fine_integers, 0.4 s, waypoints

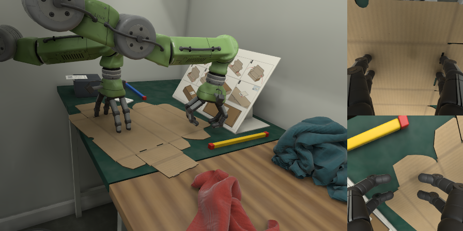R 502 -382 30, -8 9 -99, -68 73 12, 46, tips 18 -31 131, 18 31 131, -18 31 131, -18 -31 131. L 347 -113 14, 0 -1 -100, 26 97 0, 126, tips 19 76 146, 18 -74 147, -18 -74 147, -18 76 146. Base. Camera -220 -686 371, 80 47 -38, 54 -84 9
50216,-38208,2997,11332,-28792,-1720,4582,1842,-3124,13087,1842,3058,13068,-1842,3058,13068,-1842,-3059,13071,34669,-11279,1420,4074,31099,-89,12610,1871,7558,14586,1842,-7368,14654,-1842,-7351,14667,-1842,7572,14583,0,0,0

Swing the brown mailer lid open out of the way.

50473,-38335,2822,11325,-28768,-1768,4566,1842,-3128,13080,1842,3007,13070,-1842,3007,13070,-1842,-3010,13072,34507,-11055,-102,4074,31151,29,12610,1797,7278,14678,1842,-7409,14653,-1842,-7409,14653,-1842,7274,14682,0,0,0
